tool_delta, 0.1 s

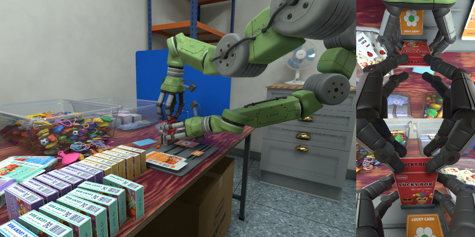R -26 211 805, -81 26 52, 54 0 84, 59, tips 18 -38 146, 18 38 146, -18 38 146, -18 -37 146. L -32 154 809, -13 99 8, -54 0 -84, 25, tips 18 20 147, 18 -20 147, -18 -20 146, -18 20 146. Base. Camera 269, 0 20 98, 100 -1 0

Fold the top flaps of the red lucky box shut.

R500500499500500500485t500503500i500496500m500496500r500503500 L501500499501502499501t500500500i500500500m500500500r500501500 B500500500
